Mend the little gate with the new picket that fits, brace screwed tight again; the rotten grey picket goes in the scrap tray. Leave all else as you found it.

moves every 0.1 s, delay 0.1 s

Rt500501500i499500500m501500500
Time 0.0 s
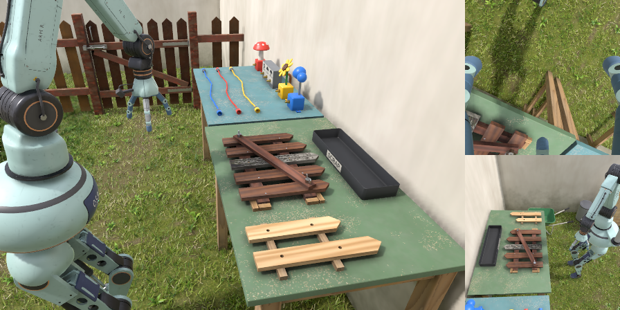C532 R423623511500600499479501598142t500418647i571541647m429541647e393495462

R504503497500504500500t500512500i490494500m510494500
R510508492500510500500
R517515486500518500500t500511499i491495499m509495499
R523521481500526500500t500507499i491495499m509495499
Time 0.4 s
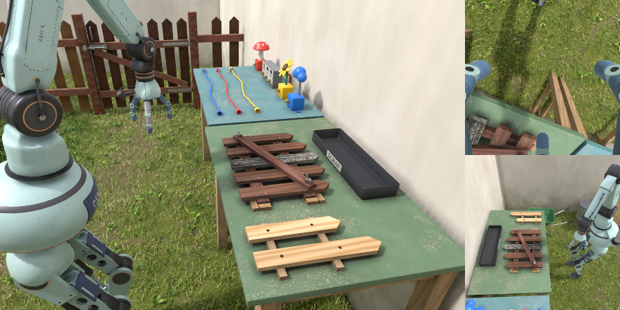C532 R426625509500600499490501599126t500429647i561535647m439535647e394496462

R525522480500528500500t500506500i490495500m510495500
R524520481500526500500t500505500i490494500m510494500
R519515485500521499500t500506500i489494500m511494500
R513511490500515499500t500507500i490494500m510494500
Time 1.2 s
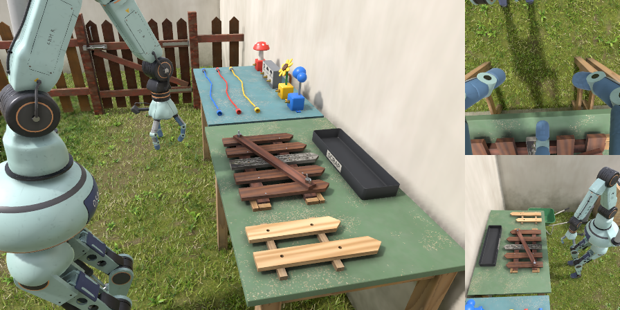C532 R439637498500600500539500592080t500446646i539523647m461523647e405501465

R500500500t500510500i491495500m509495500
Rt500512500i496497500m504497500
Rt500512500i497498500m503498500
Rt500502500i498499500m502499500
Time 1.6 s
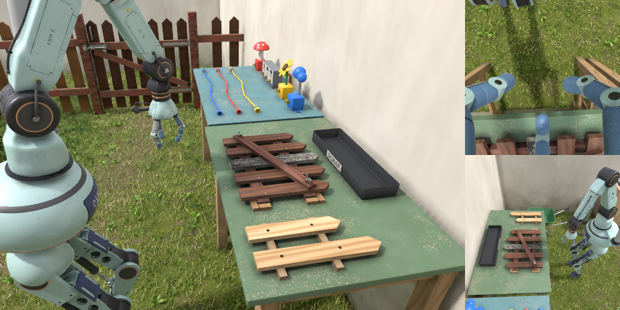C532 R439637498500600500540500592058t500459647i530517647m470517647e405501465

Rt500507498i487493496m513493496 B501501500
Rt500502500i499499500m501499500 B507504500
Rt500510498i491495497m509495497 B517509499
Rt500502501i506503502m494503502 B527514498
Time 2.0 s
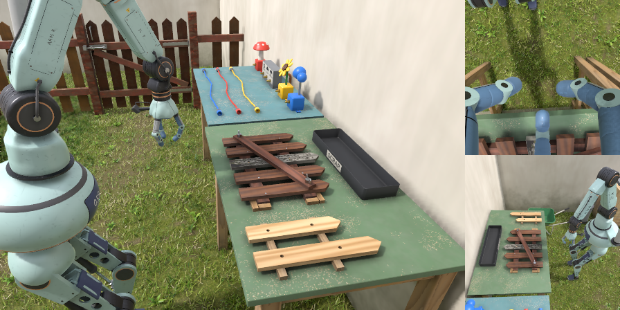C532 R440636499500600500540500592044t500465646i524514645m476514645e406501466

B536519498
B544523497
B549526497
Ri501501500m499501500 B554529497
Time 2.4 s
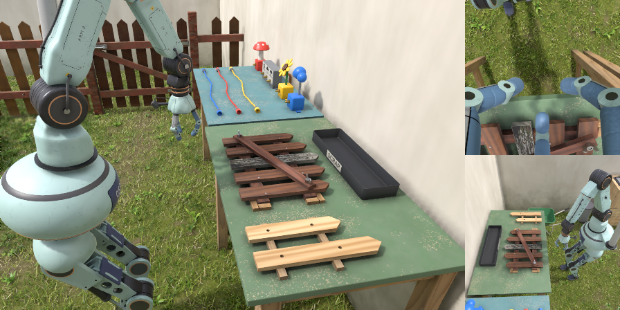C532 R456636511500600500540500591049t500467647i528516647m472516647e419501477

B557531497
B558531496
B557530496
B554528497
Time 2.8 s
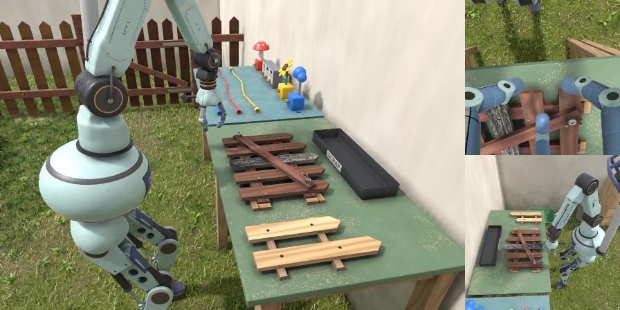C532 R479637529500600500541500591050t500467647i529517647m471517647e441501494

B550526497
B544524497
B537520498
B529515498
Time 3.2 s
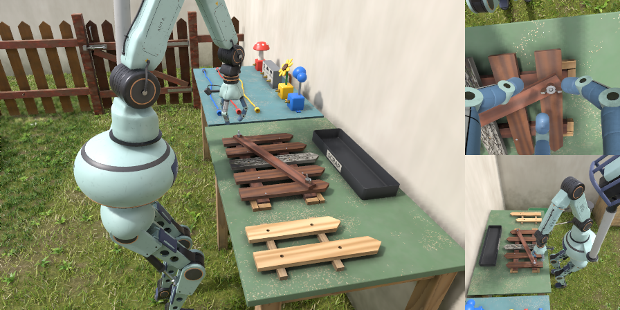C532 R498637543500600500542500591050t500467647i529517647m471517647e461501510

B519510499
B510505500
hold
hold
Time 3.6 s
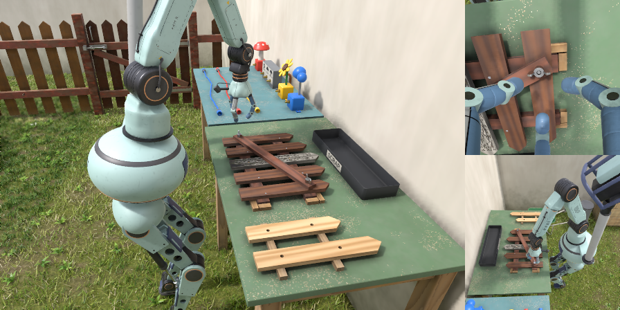C532 R505637548500600500542500591050t500467647i529517647m471517647e470501516

hold
hold
hold
hold
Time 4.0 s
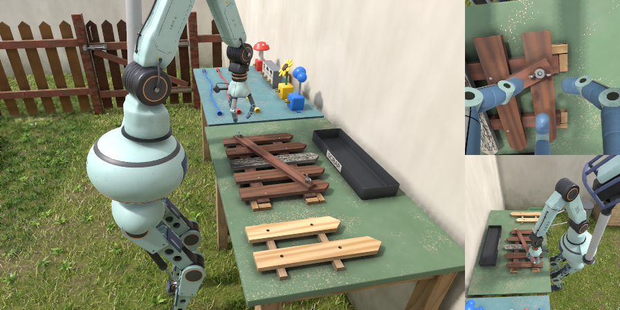C532 R504636548500600500542500591050t500467647i529517647m471517647e469501516

hold
R498513506
R497527513
R497532516
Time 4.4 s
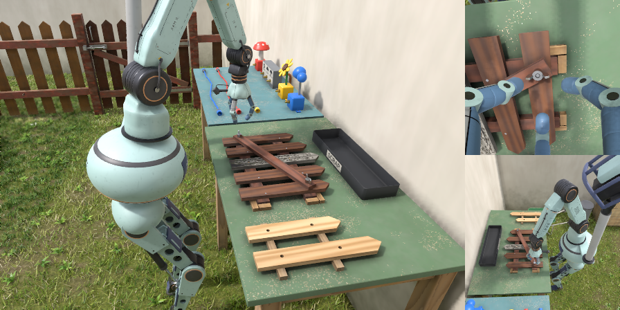C532 R504640550500600500542500591050t500467647i529517647m471517647e471502518

R497530513
R499523504
R501515496
R504510491
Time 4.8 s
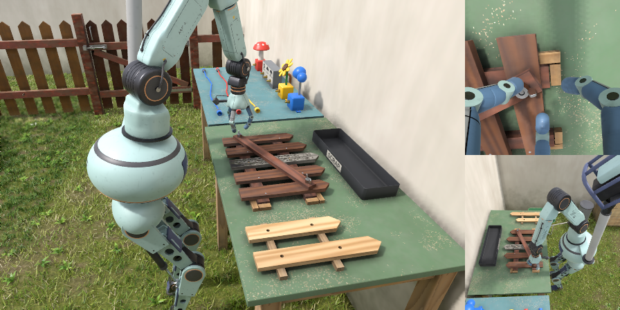C532 R503652553500600500542500591050t500467647i529517647m471517647e478510527

R507507490
R512503492
R517501495
R518500500
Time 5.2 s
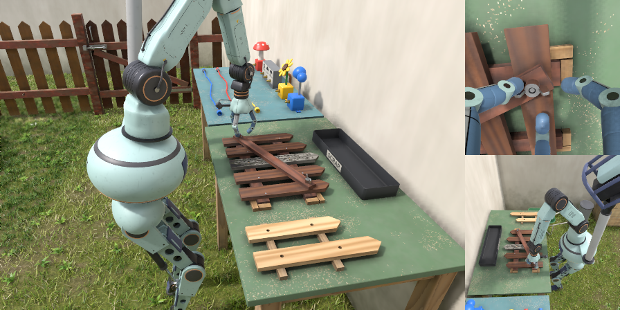C532 R507654550500600500542500591051t500466647i529517647m471517647e482512526

R516500507t500501500
R512500513
R507499517
R499499518t500504499
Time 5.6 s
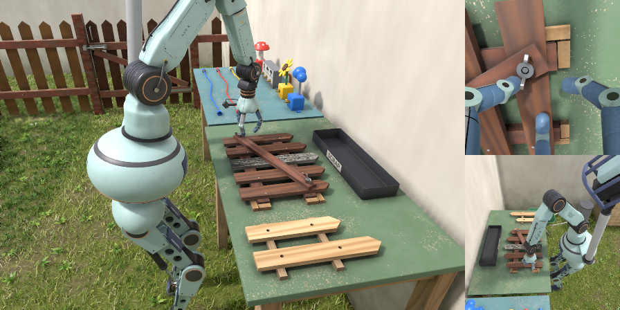C532 R513654553500600500542500591052t500464647i529517647m471517647e484514527

R491500517
R486500512t500505499
R482500506
R481500498
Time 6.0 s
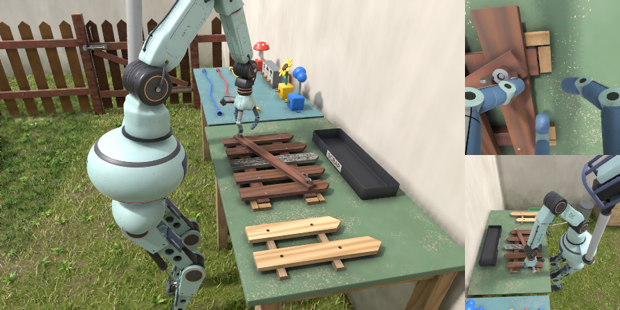C532 R509654559500600500542500591049t500469646i529517647m471517647e483514530

R483500491
R489500485t500498500
R495500482t500496501
R503500482t500495501
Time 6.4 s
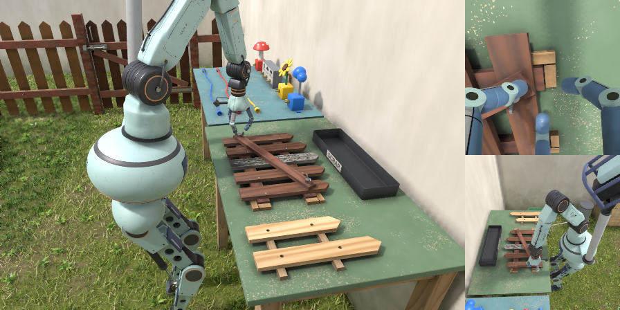C532 R503654555500600500542500591047t500472645i529517647m471517647e480512529

R509501484t500494502
R515500489t500494501
R519500496t500495501
R519500504
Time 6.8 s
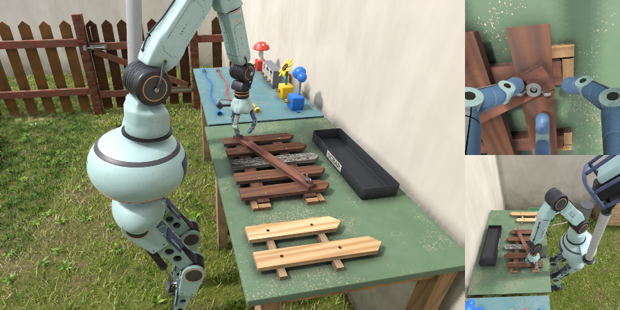C532 R508654549500600500543500590051t500466647i529517647m471517647e482512526

R516500510
R510499515t500502500
R503500518
R496500517t500505499
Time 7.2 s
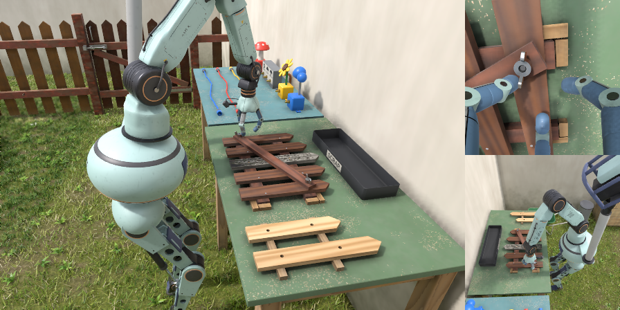C532 R513654554500600500542500591054t500462648i529517647m471517647e484514527

R489500515t500506499
R484500510t500507498
R481500504
R481500496t500503499
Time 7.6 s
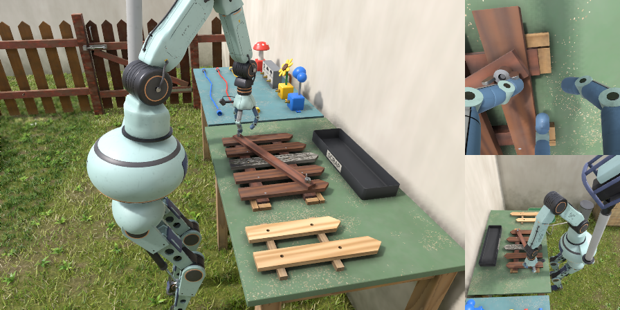C532 R509654559500600500542500591049t500468646i529517647m471517647e482514530

R484500489
R490500483t500498501
R497500481t500496502
R505500482t500494502
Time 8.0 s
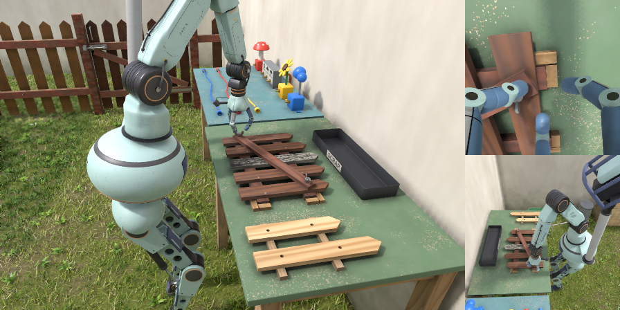C532 R503654555500600500542500591046t500473645i529517647m471517647e480512529

R512500485t500494502
R517500492t500494501
R519500498
R517500505
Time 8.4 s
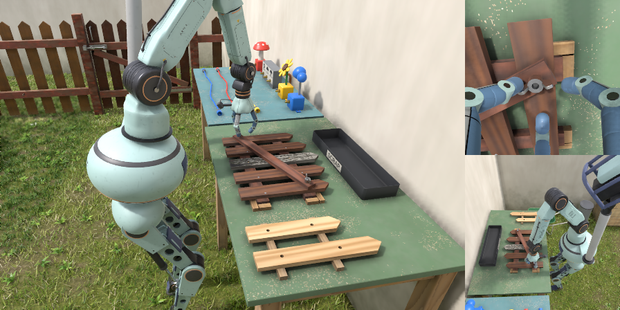C532 R509654549500600500542500591051t500465647i529517647m471517647e482511525

R514500512
R507500517t500503500
R501500519t500504499
R493500517t500505499
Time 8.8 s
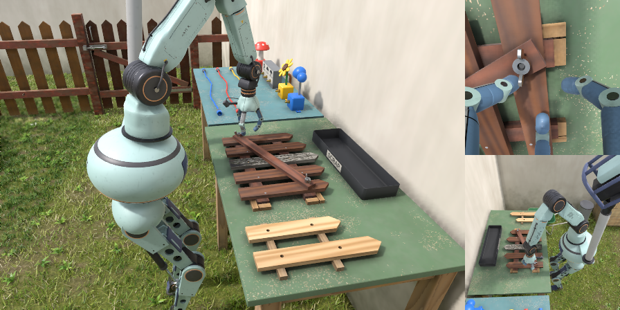C532 R513654555500600500542500591053t500462648i529517647m471517647e484514527

R487500513t500506499
R483499507t500506499
R481499501
R482500493
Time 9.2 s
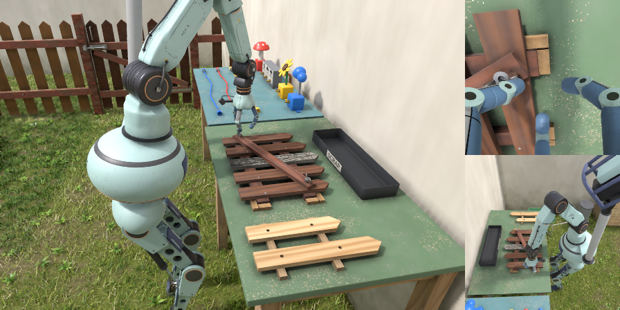C532 R508653559500600500542500591049t500469646i529517647m471517647e482513530

R486501487
R493501483t500497501
R500500481t500495501
R508500482t500494501
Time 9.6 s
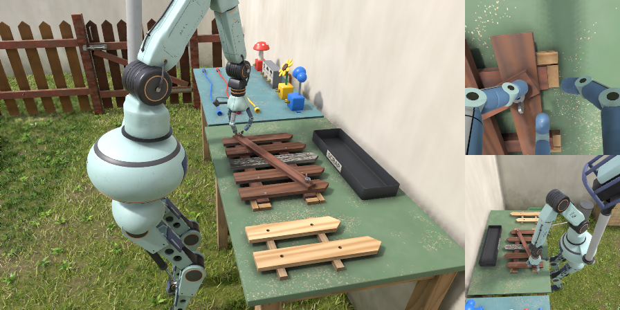C532 R503653554500600500542500591047t500472646i529517647m471517647e480511528

R514500487t500494501
R517500495t500495501
R515501500
R498504496t500499500
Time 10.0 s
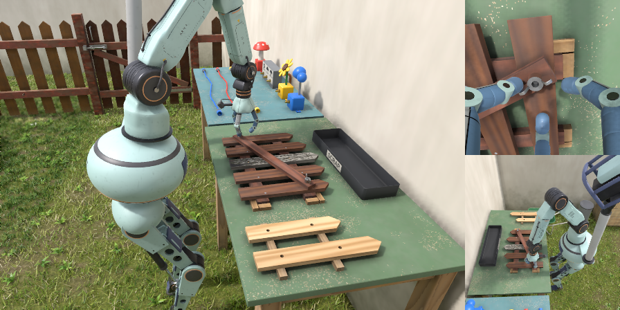C532 R509653550500600500542500591051t500466647i529517647m471517647e482511525

R483505489t500501500
R484503490t500502500
hold
hold
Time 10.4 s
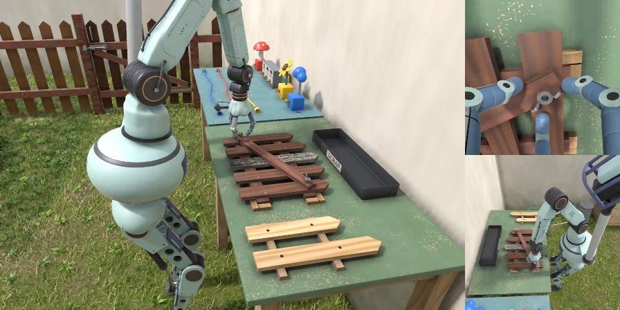C532 R504655546500600500542500591051t500466647i529517647m471517647e482511525

hold
R500501501500510500500t500506500i495497500m505497500
R500501501500520500500t500512500i489494500m511494500
R500501502500523500500t500513500
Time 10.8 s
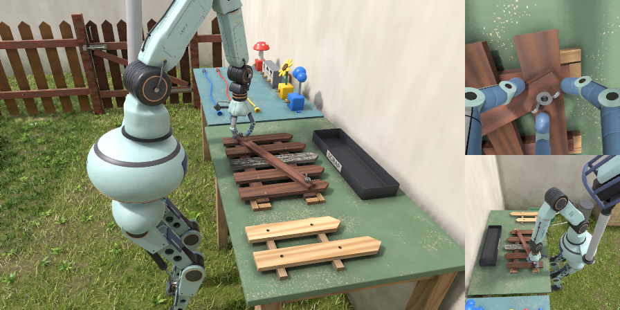C532 R505655547500600500551500586045t500470647i527516647m473516647e482511525

R500500502500522500500t500513500i489494500m511494500
R499500501500514500500t500511500i489494500m511494500
Rt500504498i495497498m505497498
Rt500506496i491494495m509495495
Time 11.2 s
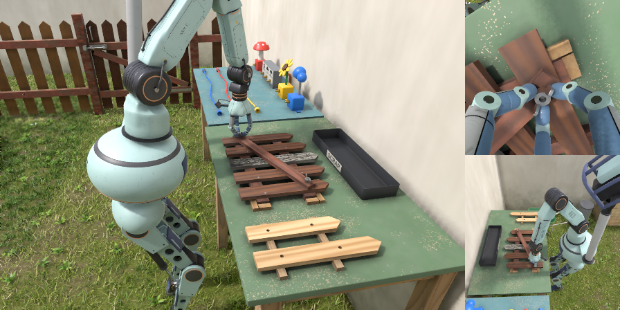C532 R504655547500600500572500570017t500484647i514509647m486509647e482511525

Rt500510494i488492492m512492492
Ri489492494m510493494
hold
hold
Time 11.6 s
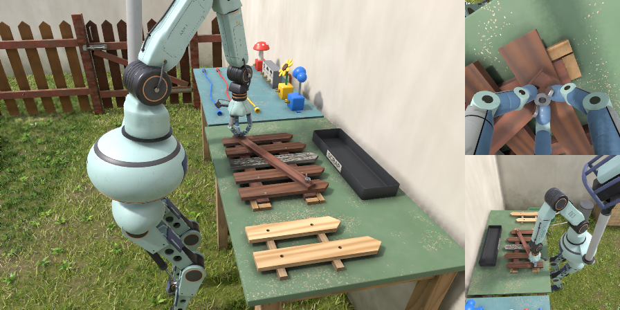C532 R504655547500600500572500570014t500485646i513508646m488508645e482511525

R500500500500487500500m509493495
R500500500500465500500
R500499500500463500500
R500497500500481500500
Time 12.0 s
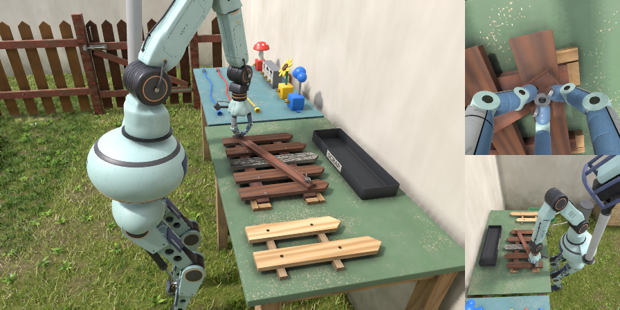C532 R504655547500600500546500589014t500485646i512508646m488508645e482512525

R500496500
R500496500i491492494m508493495
R500495500
R500494500
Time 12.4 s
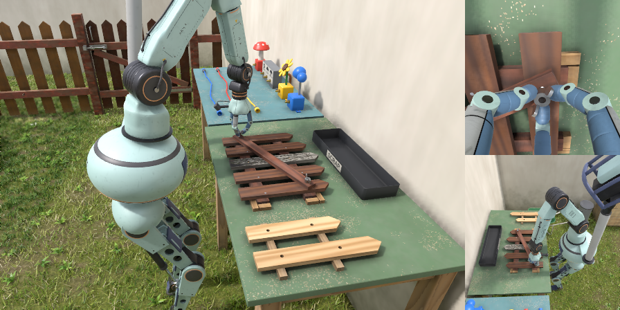C532 R504654547500600500537500593014t500485646i512508646m488507645e481511525

R500495500
hold
hold
Rt500511495i492491494
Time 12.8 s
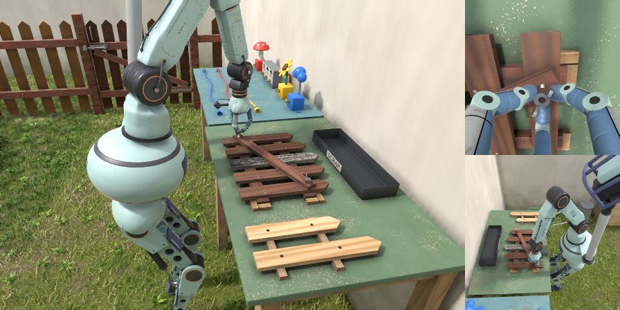C532 R504652547500600500537500593014t500484646i512508645m487507645e480509524

hold
R502498503
R504494508
R510494517500502500500
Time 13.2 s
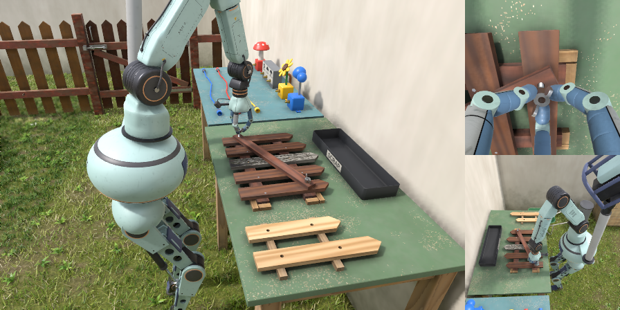C532 R505652548500600500537500593014t500484646i513507645m488507645e480509524

R517497530500505500500
R523500540500506500500
R526501545500506500500
R523507540500506500500i492491495m507492495
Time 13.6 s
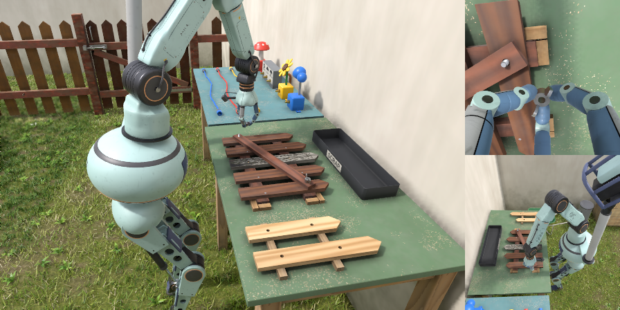C532 R513650562500600500544500590014t500484646i513507645m488507645e481513529

R516517530500505500500
R510526517
R505530507501501499500
R501527501
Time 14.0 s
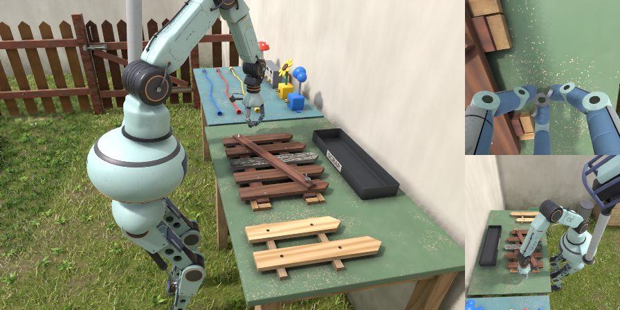C532 R520659574499600499549501587014t500484646i513507645m488507645e487523538

R500521500
R500515500
R500511500
R499507499
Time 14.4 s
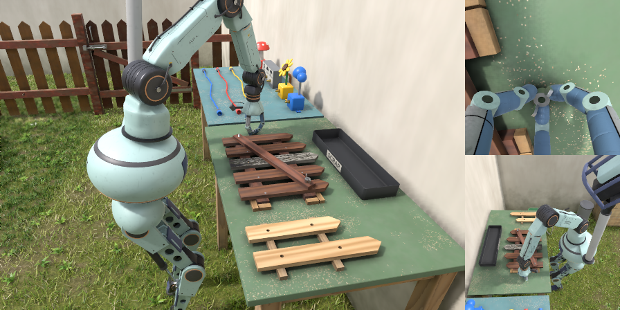C532 R520667574500600500549500587014t500484646i513507645m488507645e490529541

Ri493490495m506493496
R500501500
R500501500
hold
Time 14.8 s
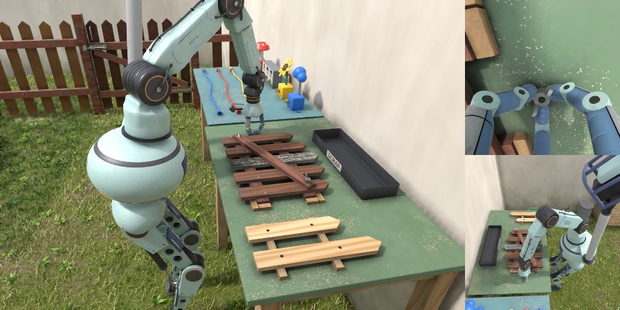C532 R520669574500600500549500587014t500484646i513507645m488507645e491530542

Rt500506497i496495497m503496498
R500500500t500499500i499500500m500499500
R500499500t500498500i502501500m498501500
R500498500t500496500i504502500m496502500
R500492500t500490500i510505500m490506500
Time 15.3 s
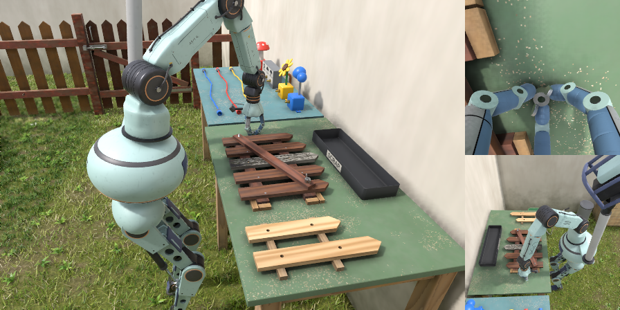C532 R520668574500600500549500587017t500482646i514508646m486508645e491530542

R500482500t500484500i515508501m485509501
R501472498t500488500i512507501m488507501
R502464494
R506467482500499500500
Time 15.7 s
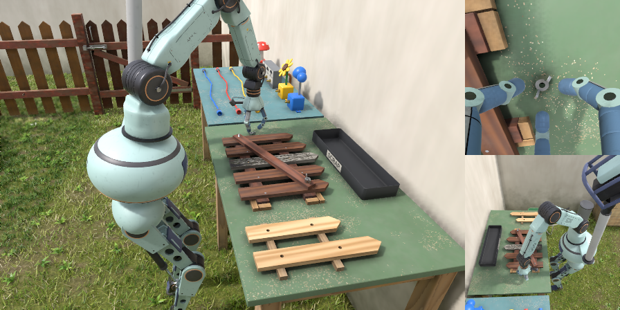C532 R520659573500600500549500587047t500468646i527515647m473515646e488525539

R513479465500498500500
R519490453500498500500
R521495448499497500500
R522497446499497500500
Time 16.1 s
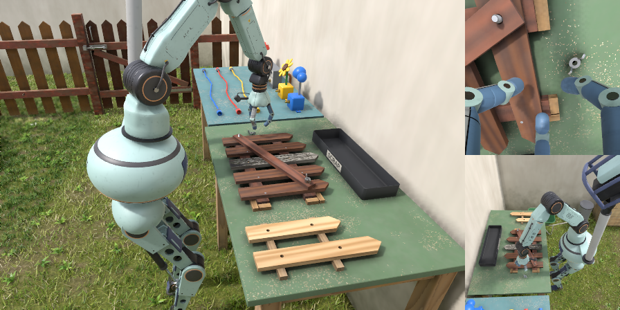C532 R526651557501600500547499589049t500467646i529516647m472516646e487517528

R521497446499498500500
R521497446499498500500
R521497445499497500500
R521498445499497500500
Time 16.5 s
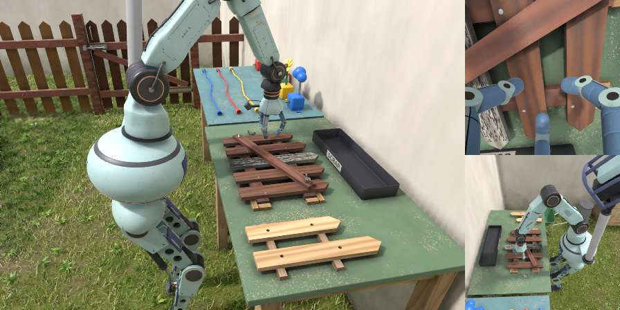C532 R535649533500600500543500590050t500467646i529516647m472516646e490514516

R522498445500498500500
R522498446500498500500
R521497446499497499500
R520497446499497499500
